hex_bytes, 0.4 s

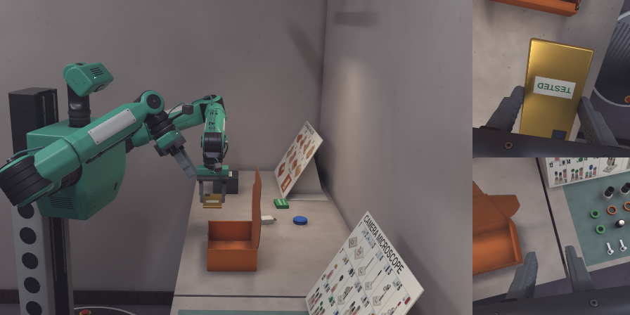R -112 412 1395, 57 81 -13, -8 -10 -99, 34. L -72 641 1824, 0 100 0, -100 0 -4, 66. Base. Camera 757, 1 26 97, 100 -2 0

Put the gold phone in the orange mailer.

7FF806803800800800AFFCA68248128097F780E756800800800
